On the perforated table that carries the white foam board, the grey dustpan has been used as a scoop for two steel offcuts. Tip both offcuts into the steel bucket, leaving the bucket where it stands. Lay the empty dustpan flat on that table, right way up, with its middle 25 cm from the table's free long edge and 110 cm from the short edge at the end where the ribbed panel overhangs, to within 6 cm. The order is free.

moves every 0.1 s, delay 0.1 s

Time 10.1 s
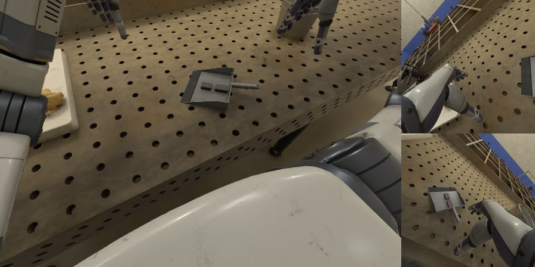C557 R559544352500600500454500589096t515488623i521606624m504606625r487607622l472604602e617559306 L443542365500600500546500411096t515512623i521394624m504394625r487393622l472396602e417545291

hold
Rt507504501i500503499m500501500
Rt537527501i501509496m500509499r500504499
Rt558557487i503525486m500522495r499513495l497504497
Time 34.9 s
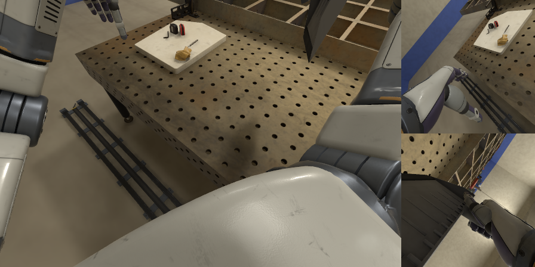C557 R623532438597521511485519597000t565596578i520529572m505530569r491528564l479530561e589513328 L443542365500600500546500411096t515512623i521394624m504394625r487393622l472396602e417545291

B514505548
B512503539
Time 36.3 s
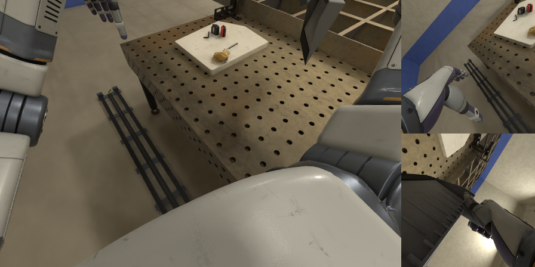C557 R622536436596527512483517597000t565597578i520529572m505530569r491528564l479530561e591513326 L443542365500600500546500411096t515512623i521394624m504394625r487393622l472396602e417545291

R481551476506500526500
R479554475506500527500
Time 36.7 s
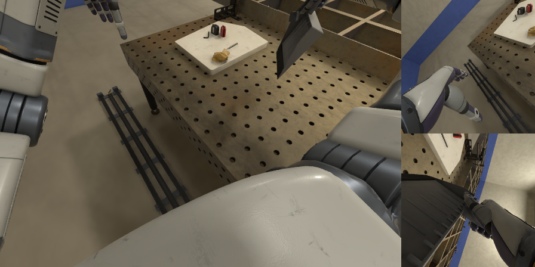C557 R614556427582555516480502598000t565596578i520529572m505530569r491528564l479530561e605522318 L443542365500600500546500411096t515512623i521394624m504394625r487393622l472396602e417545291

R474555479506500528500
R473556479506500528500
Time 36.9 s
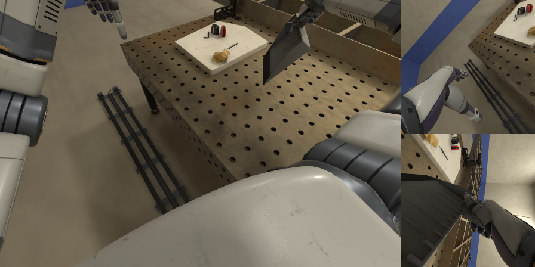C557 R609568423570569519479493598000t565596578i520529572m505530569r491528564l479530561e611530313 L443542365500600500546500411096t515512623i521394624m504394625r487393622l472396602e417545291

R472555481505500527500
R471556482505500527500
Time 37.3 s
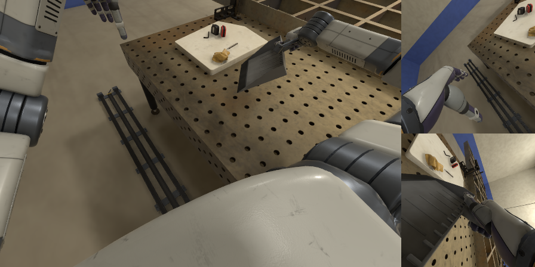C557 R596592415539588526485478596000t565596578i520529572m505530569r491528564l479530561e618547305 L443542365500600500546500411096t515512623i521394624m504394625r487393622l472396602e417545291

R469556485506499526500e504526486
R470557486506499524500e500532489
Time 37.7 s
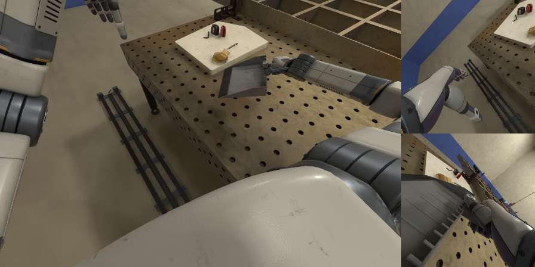C557 R583616409507594534494466594000t565596578i520529572m505530569r491528564l479530561e620560299 L443542365500600500546500411096t515512623i521394624m504394625r487393622l472396602e417545291

R470560491503499514500e478570484
R472560493502499509500e472565486
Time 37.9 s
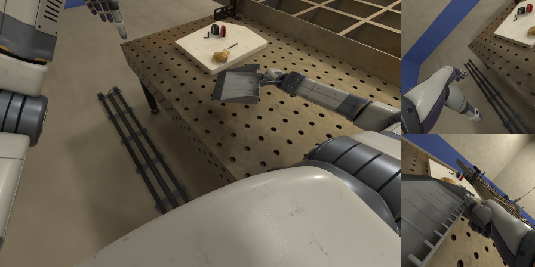C557 R576629407494593537500463593000t565596578i520529572m505530569r491528564l479530561e618574296 L443542365500600500546500411096t515512623i521394624m504394625r487393622l472396602e417545291

R474559494e468557490
R477554496501500502500e468547493
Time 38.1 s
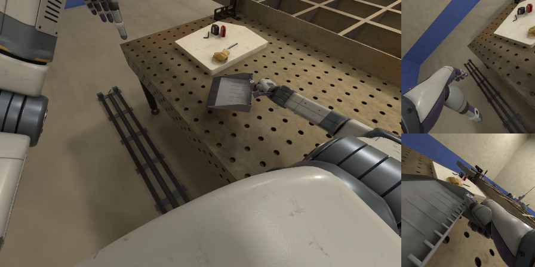C557 R570642406488592538501462592000t565596578i520529572m505530569r491528564l479530561e612588293 L443542365500600500546500411096t515512623i521394624m504394625r487393622l472396602e417545291

R482546498
R487537499
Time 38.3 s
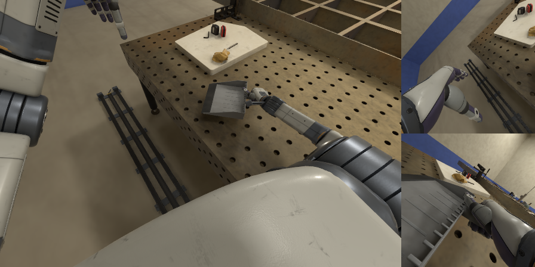C557 R565653405487591539501461592000t565596578i520529572m505530569r491528564l479530561e605598291 L443542365500600500546500411096t515512623i521394624m504394625r487393622l472396602e417545291

R493529499
R496523499
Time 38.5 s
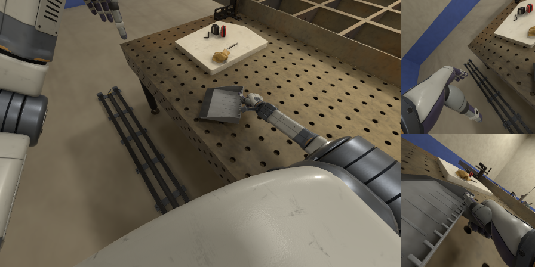C557 R562661405487591539502461592000t565596578i520529572m505530569r491528564l479530561e600604291 L443542365500600500546500411096t515512623i521394624m504394625r487393622l472396602e417545291

R499514500
R499508499
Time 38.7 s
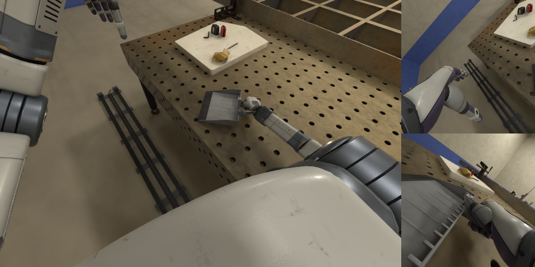C557 R561667405487591539502461592000t565596578i520529572m505530569r491528564l479530561e596607291 L443542365500600500546500411096t515512623i521394624m504394625r487393622l472396602e417545291

R500504499500500501500
hold
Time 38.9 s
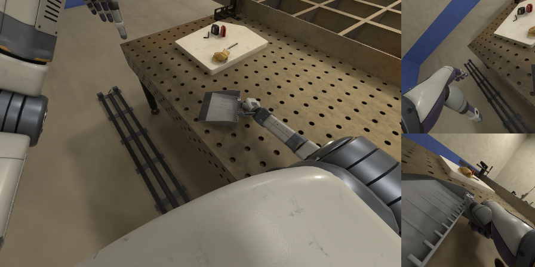C557 R561668405486591539502461592000t565597578i520529572m505530569r491528564l479530561e595608290 L443542365500600500546500411096t515512623i521394624m504394625r487393622l472396602e417545291

R501501500
hold
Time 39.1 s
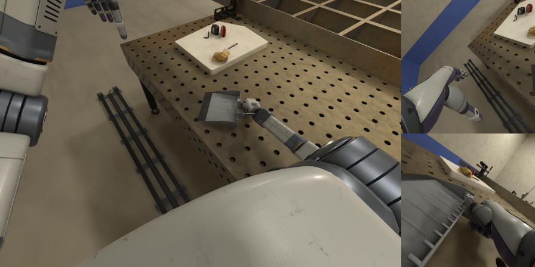C557 R561669405486591539502460592000t564597578i520529572m505530569r491528564l479530561e595608290 L443542365500600500546500411096t515512623i521394624m504394625r487393622l472396602e417545291

hold
R501502500t500499502i502520509m500519514r497517513l493514508
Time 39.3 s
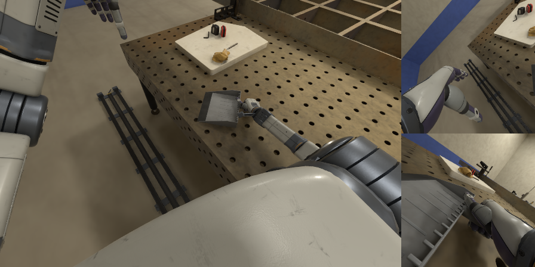C557 R561669405486591539502461592000t564597578i520529572m505530569r491528564l479530561e595608290 L443542365500600500546500411096t515512623i521394624m504394625r487393622l472396602e417545291

R501501500i503549526m499552536r495545535l490537525
R501498501t500498503i503561528m499571538r495568538l491549526
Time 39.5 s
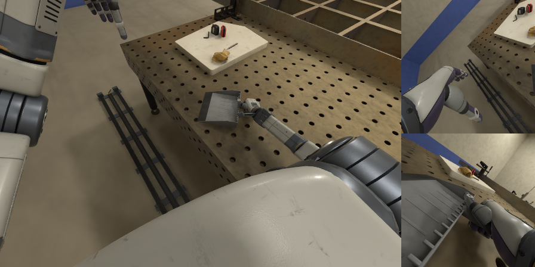C557 R561669405486591539502461592000t564597578i521532574m506533572r491530566l478532563e595608291 L443542365500600500546500411096t515512623i521394624m504394625r487393622l472396602e417545291

R501494502i502547517m500542525r498545526l497533519
R501485503i501514505m500514506r500515507l499510504
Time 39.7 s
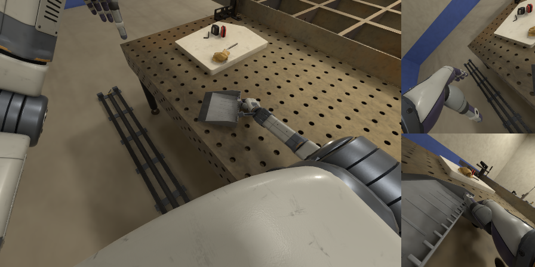C557 R561668405486591539502461592000t565596580i523570598m504573605r487565598l470560585e595608291 L443541366500600500546500411096t515512623i521394624m504394625r487393622l472396602e417545291

R500473503i500495503m500493501r501493501l499496502
R500462503t500501499m500494500r500492501l499495501
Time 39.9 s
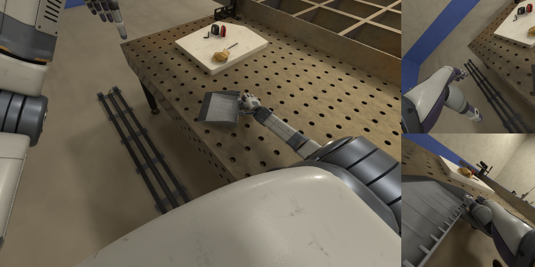C557 R561666405486591539502461592000t564595581i524590602m505591611r487587605l469574590e596607291 L443542365500600500546500411096t515512623i521394624m504394625r487393622l472396602e417545291

R500455501i500495501m500496500r500496500l500497501
R499449499m500498500e525469506
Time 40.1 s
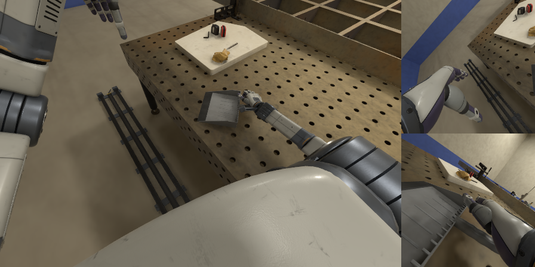C557 R561658406486591539502461592000t564595581i523583605m505586611r487580606l468570591e600603292 L443542365500600500546500411096t515512623i521394624m504394625r487393622l472396602e417545291

R498448496e525467505
R497458493
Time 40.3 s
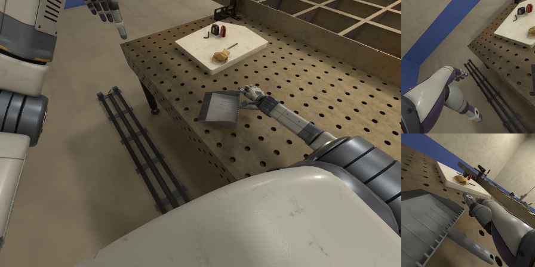C557 R561648406486591539502461592000t564596580i523581605m505584611r487579606l469569591e605597293 L443542365500600500546500411096t515512623i521394624m504394625r487393622l472396602e417545291

R496473490
R497487493
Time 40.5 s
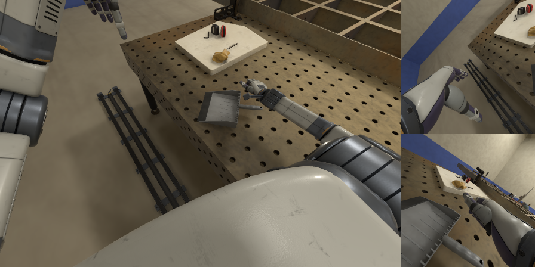C557 R560638405486591539502460592000t564596580i524581604m505584611r487578606l469568591e609591293 L443542365500600500546500411096t515512623i521394624m504394625r487393622l472396602e417545291

hold
hold
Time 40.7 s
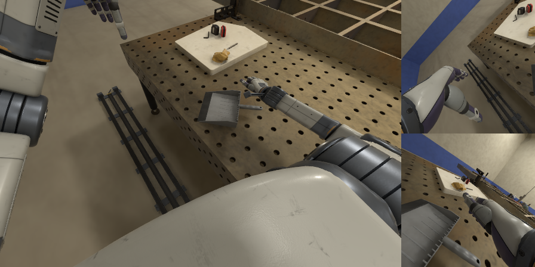C557 R560635403486591539502461592000t564596580i524581604m505584611r487578606l469568591e611590293 L443542365500600500546500411096t515512623i521394624m504394625r487393622l472396602e417545291

hold
hold
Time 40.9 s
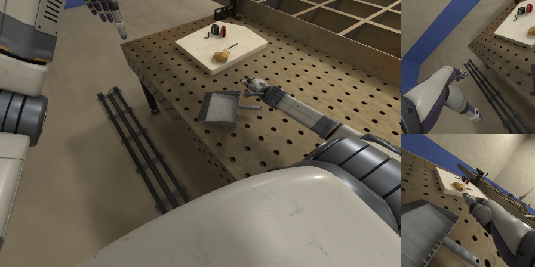C557 R559635403486591539502461592000t564596580i524581604m505584611r487578606l469568591e611590292 L443542365500600500546500411096t515512623i521394624m504394625r487393622l472396602e417545291

hold
R501500500
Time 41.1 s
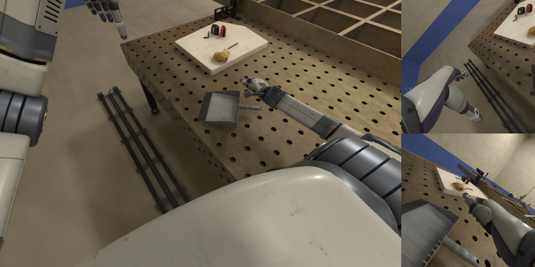C557 R559635403486591539502461592000t564596580i524581604m505584611r487578606l469568591e611590292 L443542365500600500546500411096t515512623i521394624m504394625r487393622l472396602e417545291

hold
R501501501
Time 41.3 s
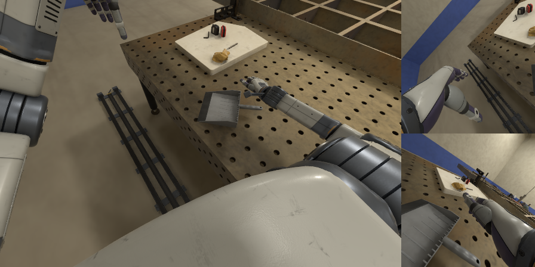C557 R560635403486591539502461592000t564596580i524581604m505584611r487578606l469568591e611589293 L443542365500600500546500411096t515512623i521394624m504394625r487393622l472396602e417545291

hold
hold
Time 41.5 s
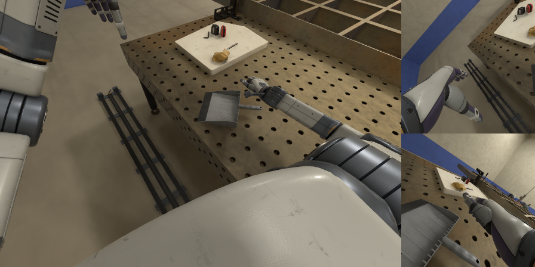C557 R560635403486591539502461592000t564596580i524581604m505584611r487578606l469568591e611589293 L443542365500600500546500411096t515512623i521394624m504394625r487393622l472396602e417545291

hold
hold
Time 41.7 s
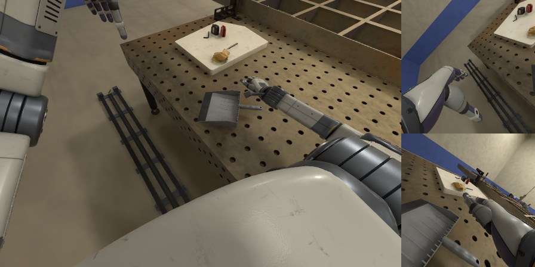C557 R560635403486591539502461592000t564596580i524581604m505584611r487578606l469568591e611589292 L443542365500600500546500411096t515512623i521394624m504394625r487393622l472396602e417545291

hold
hold
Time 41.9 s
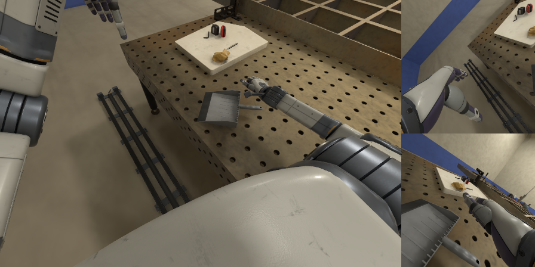C557 R560635403486591539502461592000t564596580i524581604m505584611r487578606l469568591e611590293 L443542365500600500546500411096t515512623i521394624m504394625r487393622l472396602e417545291

hold
hold
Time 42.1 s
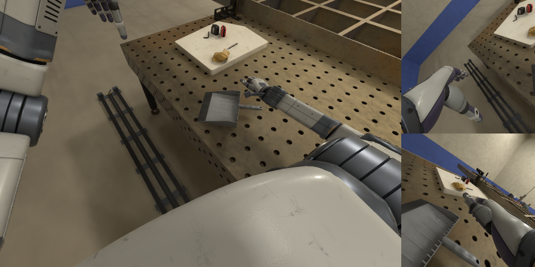C557 R560635403486591539502461592000t564596580i524581604m505584611r487578606l469568591e611589293 L443542365500600500546500411096t515512623i521394624m504394625r487393622l472396602e417545291

hold
hold
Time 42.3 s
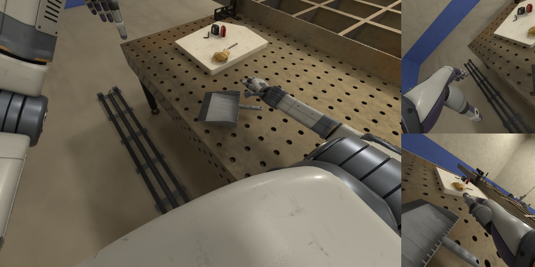C557 R560635403486591539502461592000t564596580i524581604m505584611r487578606l469568591e611589293 L443542365500600500546500411096t515512623i521394624m504394625r487393622l472396602e417545291

hold
hold
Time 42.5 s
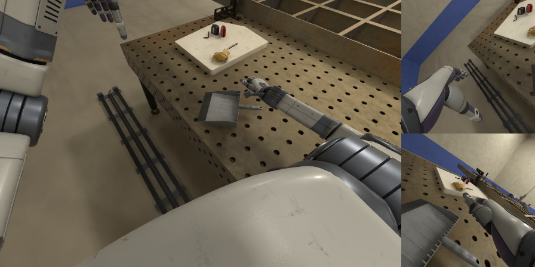C557 R560635403486591539502461592000t564596580i524581604m505584611r487578606l469568591e611590293 L443542365500600500546500411096t515512623i521394624m504394625r487393622l472396602e417545291

hold
hold
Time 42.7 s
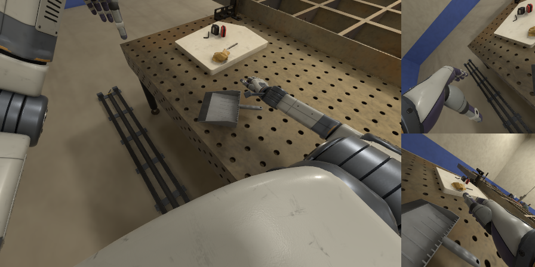C557 R560635403486591539502461592000t564596580i524581604m505584611r487578606l469568591e611589293 L443542365500600500546500411096t515512623i521394624m504394625r487393622l472396602e417545291

hold
hold
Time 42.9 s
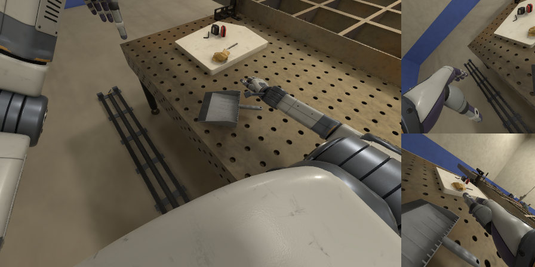C557 R560635403486591539502461592000t564596580i524581604m505584611r487578606l469568591e611589293 L443542365500600500546500411096t515512623i521394624m504394625r487393622l472396602e417545291

done
